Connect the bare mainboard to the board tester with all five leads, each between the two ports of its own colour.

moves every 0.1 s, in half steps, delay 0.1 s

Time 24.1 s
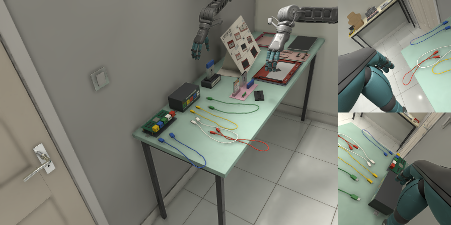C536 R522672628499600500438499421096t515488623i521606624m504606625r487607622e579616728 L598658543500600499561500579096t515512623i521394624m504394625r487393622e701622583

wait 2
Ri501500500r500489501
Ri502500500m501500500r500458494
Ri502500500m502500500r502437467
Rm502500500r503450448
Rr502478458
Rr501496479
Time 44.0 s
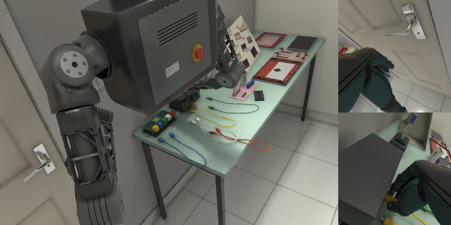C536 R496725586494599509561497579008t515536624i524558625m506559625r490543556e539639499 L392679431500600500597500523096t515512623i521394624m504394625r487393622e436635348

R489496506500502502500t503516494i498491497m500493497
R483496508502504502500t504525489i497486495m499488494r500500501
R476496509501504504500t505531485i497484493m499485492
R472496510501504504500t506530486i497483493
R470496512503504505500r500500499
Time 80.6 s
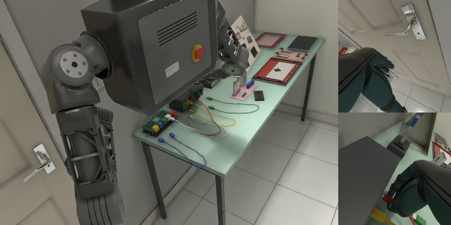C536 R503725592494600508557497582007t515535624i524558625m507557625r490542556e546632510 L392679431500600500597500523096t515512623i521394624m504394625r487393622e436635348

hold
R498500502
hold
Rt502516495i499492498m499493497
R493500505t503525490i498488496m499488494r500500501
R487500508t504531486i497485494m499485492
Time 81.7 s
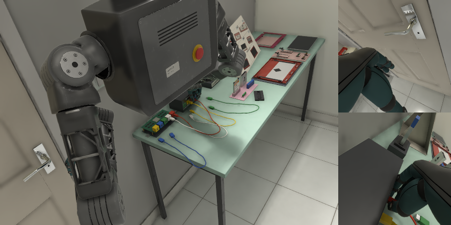C536 R501725594494600508561497580005t513536624i525556625m504556625r490543556e543634511 L393679431500600500597500523096t515512623i521394624m504394625r487393622e436635348

R458492514503504505500t506531485i496484493m502485492
R458494514
R460494512
R473494508501492506500
R485496506499488504500
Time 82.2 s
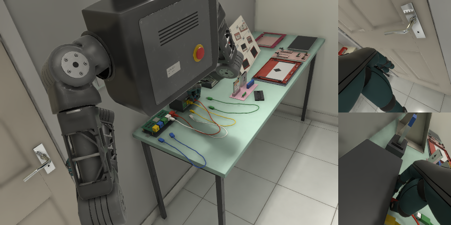C536 R500725594495599509564496576005t510537623i524557626m502558625r490543556e540635511 L393679431500600500597500523096t515512623i521394624m504394625r487393622e436635348

R493498503500488502500
R500498500498488500500
R500500500
hold
hold
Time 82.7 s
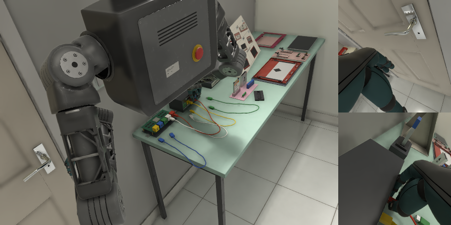C536 R501725594494600508558497582005t513537624i524557626m502557625r490543556e544633510 L392679431500600500597500523096t515512623i521394624m504394625r487393622e437635348

Rt502516494i498491497m502492496
Rt499500500i499500500m500499500
Rt500498500i500502500m499502500
Rt500497500i500504500m499504500
Rt501495500i500506500m500506500r500499502
Rt502495500i500506499m502506500r500498506
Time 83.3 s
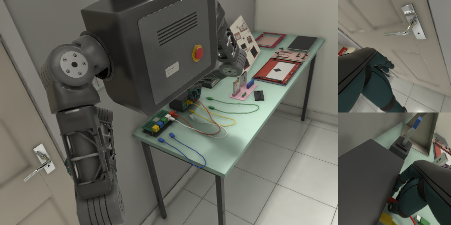C536 R501725594494600508558497582010t513534624i524560626m502559625r490543556e544633510 L392679431500600500597500523096t515512623i521394624m504394625r487393622e437635348

Rt502497500m502503500r500497507
Ri500504500m503500500r500498506
R502494502r500499505
R502486500m502500500r500500503e513492506
R509476495i501501500m501500500
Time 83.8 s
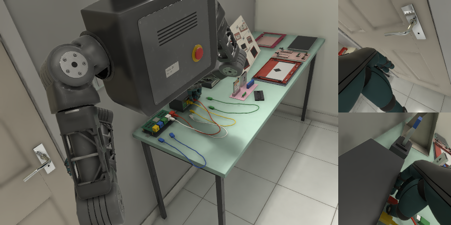C536 R501724594494600508557497582020t515530624i523565625m505563625r490540564e544633510 L392679431500600500597500523096t515512623i521394624m504394625r487393622e436635348

R520468487500502500500i501500500
R541472472498506500500i500498500
R560486460498512500500
R574496452496514499500
R576500449496514499500i500499500e550476465
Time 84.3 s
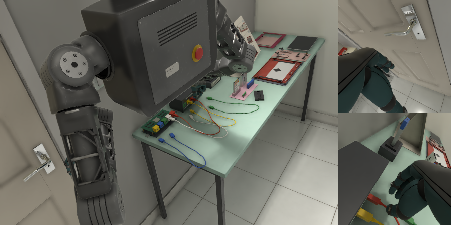C536 R509718588494600507561498579019t515530624i524565625m506563625r490540566e554629507 L392679431500600500597500523096t515512623i521394624m504394625r487393622e436635348

R570502452498514500500e545476468
R560506460498512500500e534480473
R545510470
R527512482
R514512488500502500500
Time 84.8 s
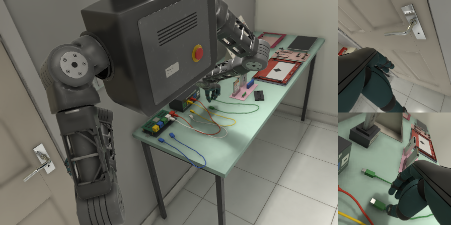C536 R526719577495600505569500572019t515529624i524564625m506563625r490540566e565623499 L392679431500600500597500523096t515512623i521394624m504394625r487393622e436635348

hold
hold
hold
R494502511t500496500i500504500m500504500
R489506521
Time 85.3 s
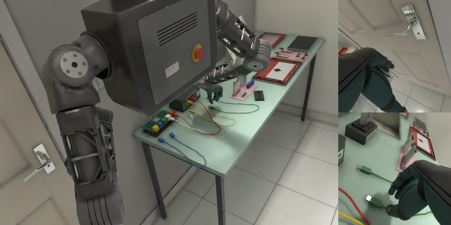C536 R528721575495600506570500572019t515529624i524564625m506563625r490540566e565623497 L392679431500600500597500523096t515512623i521394624m504394625r487393622e436635348

R486514524
R489524517498498498500
R495530507
R498532502500500500500
R500534500
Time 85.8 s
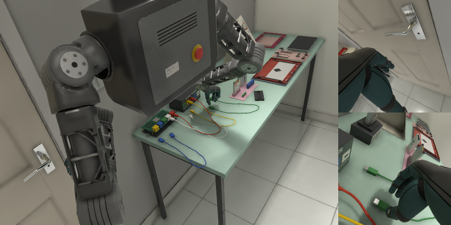C536 R525726580496600505569500572027t514526624i524568625m506567625r490540566e560627501 L392679431500600500597500523096t515512623i521394624m504394625r487393622e436635348

R500534500
R500528500
R500522500
R502512500
hold
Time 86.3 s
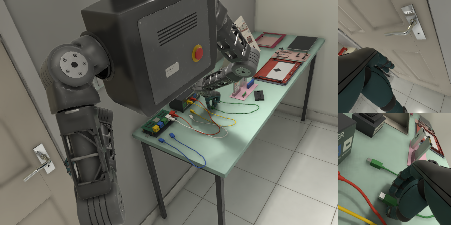C536 R525734580495600505570500572027t514526624i524568625m506567625r490540566e555631501 L392679431500600500597500523096t515512623i521394624m504394625r487393622e436635348

hold
hold
R500502500t501504500i500495500m500495500
R500506502
Rt500504500i500495500m500495500
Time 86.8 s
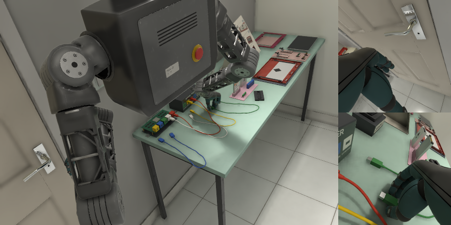C536 R526734580496600505570500572023t515527624i524565625m506565625r490540566e554631501 L392679431500600500597500523096t515512623i521394624m504394625r487393622e436635348

R498502500t500503500i500495500m500495500
Rt500503500i500495500m500495500
Rt500503500i500495500m500495500
Rt500499500i500494500m500495500
R498500498t500502499i499498499m500499499
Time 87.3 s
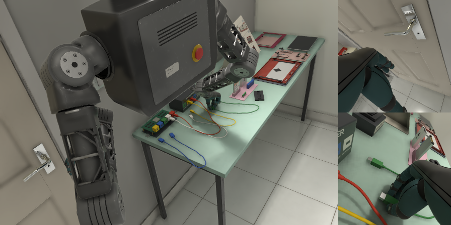C536 R526735580496600505570499572013t515531624i524559626m506558625r490540566e554631501 L392679431500600500597500523096t515512623i521394624m504394625r487393622e436635348

R498492498t501509498i499498499m500498499r500500499e510492503
R500478500t502515496i499497498m500497498r500500497
R502454502
R498438500i499493497m499494497r500500497
R478436487500498500500t501512497m499493497r500500497
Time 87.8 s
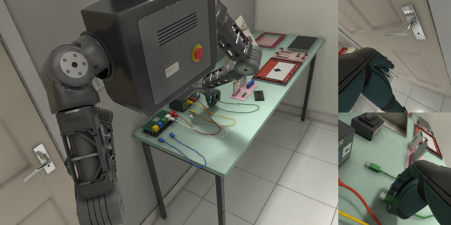C536 R525728580495600505570500572011t515533624i524559625m507558625r490540563e557629501 L392679431500600500597500523096t515512623i521394624m504394625r487393622e436635348

R456444471500496500500i499493498e520486489
R432468454500496500500r500500497e500502488
R419490446502496500500e480520483
R411500442502496500500r500501497e470530481
R412502440500494500500e464530481
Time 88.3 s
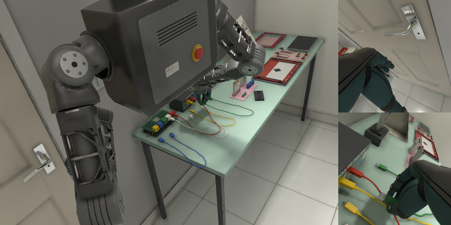C536 R510718569495600506567499574011t515532624i524558625m506558625r490540559e560628497 L392679431500600500597500523096t515512623i521394624m504394625r487393622e437634348

R414502441500494500500e460530480
R412502440500494500500r500501499e458530482
R411500442e454530483
R413500443500496500500e452528483
R414500441500494498500m500494498r500501499e448526482
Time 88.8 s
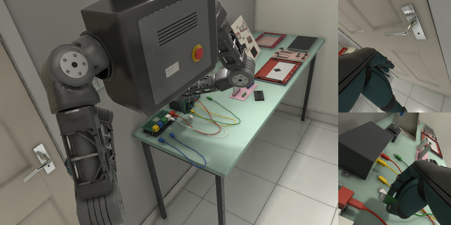C536 R486718553495600506564498577011t515532624i524558625m506558625r490542556e549636492 L392679431500600500597500523096t515512623i521394624m504394625r487393622e436635348

R415504443502494498500e446526482
R428516455502496500500
R446528468500496500500
R470532483
R488530496
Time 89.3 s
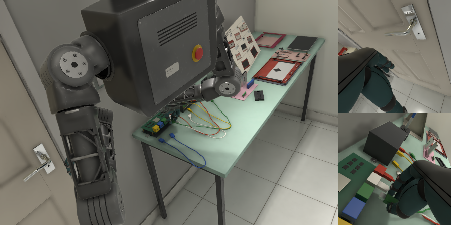C536 R467722541496600507560497580011t515532624i524558625m506558626r490543556e535642488 L392679431500600500597500523096t515512623i521394624m504394625r487393622e436635348

R500518502
hold
hold
hold
R495500507
R488500512
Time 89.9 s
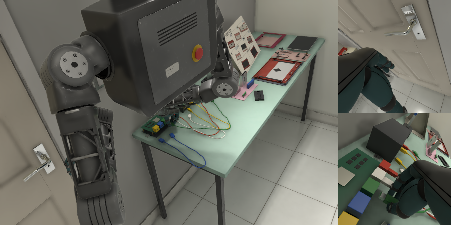C536 R467725541496600507560497580011t515532624i524558625m506558626r490543556e533643488 L392679431500600500597500523096t515512623i521394624m504394625r487393622e436635348

R488500510
R493500505
R496498501
R496494501
R496496501502502500500
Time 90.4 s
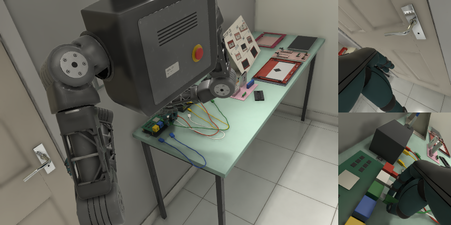C536 R465725543496600507560497580011t515532624i524558625m506558625r490543556e530643489 L392679431500600500597500523096t515512623i521394624m504394625r487393622e436635348

R495500503
R493500503
R493500503500502502500
hold
hold
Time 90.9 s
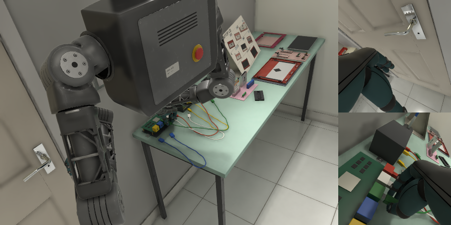C536 R464725544496600507562497579011t515532624i524558626m506558625r490543556e529644489 L392679431500600500597500523096t515512623i521394624m504394625r487393622e436635348

R496498501
hold
R496500501t502515495i498492497m499492496
R493500505t503525490i497487495m499487493r500500501
R487498506t504530487i497484494m499485492
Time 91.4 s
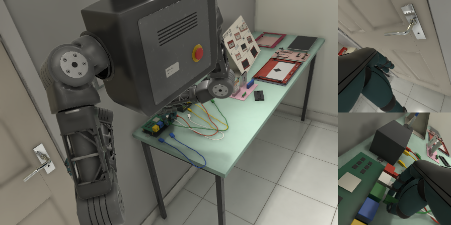C536 R463725544495600507562497579010t515533624i524558625m506558625r490543556e529644489 L392679431500600500597500523096t515512623i521394624m504394625r487393622e436635348

R482498510502502502500t504531486i497484493m499484492
R478498511502504502500
R474496510502504502500r500500499
R472496510503506505500i498483493
R466494513503506507500
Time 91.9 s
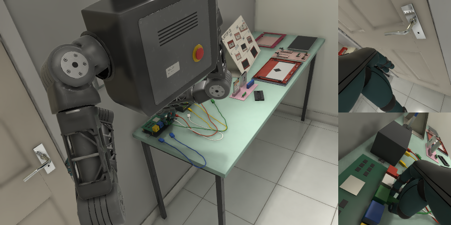C536 R461725545496600508564496577009t512534624i522558625m501558625r490543556e526644489 L393679431500600500597500523096t515512623i521394624m504394625r487393622e436635348

R459494514503504507500
hold
R462494513501498506500
R472494510499494506500e502498512
R483496506499490504500
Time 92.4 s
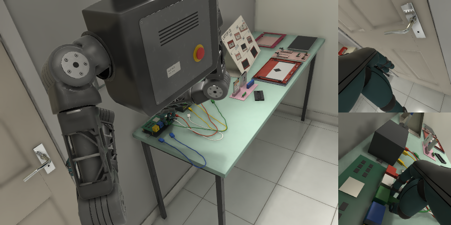C536 R461725545496600509567496574009t511534623i523558626m501559626r490543556e523645489 L393679431500600500597500523096t515512623i521394624m504394625r487393622e436635348

R493498503500488502500
R500500500498488502500
R500500500m504485492
hold
hold
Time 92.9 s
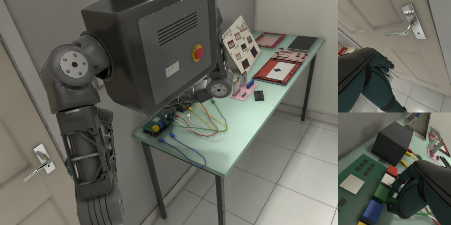C536 R462725545495600508562497579009t514533624i525558626m504557625r490543556e528644490 L392679431500600500597500523096t515512623i521394624m504394625r487393622e437635347

hold
Rt502524490i496488495m500489494
Rt500508498i499496499m500496499
Rt500499500i500501500m499501500
Rt500497500i501503500m499503500
Rt500495500i501505500m499505500
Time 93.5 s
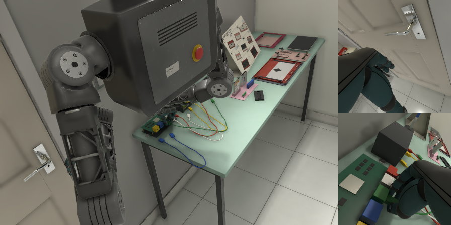C536 R462725545495600508561497579012t514531624i525559626m506559626r490543556e528644490 L392679431500600500597500523096t515512623i521394624m504394625r487393622e436635348

Rt501495500i500508500m500507500r500498505
Rt501498500i500508499m501508499r500497506
R499500504i499508500m501507500r500498507
R501498504m501506501r500500506
R504490503
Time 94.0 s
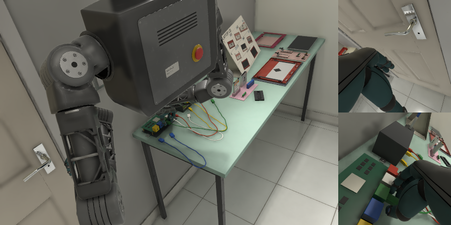C536 R461725545495600508561497579023t515528624i524567625m506565624r490540562e528644490 L392679431500600500597500523096t515512623i521394624m504394625r487393622e436635348

R508480501m501504501
R514470502500508500500m500500501r500500501
R519468505498516500500i500498500m500497500
R525480512498524500500i500497500
R528494516498532500500i500497500
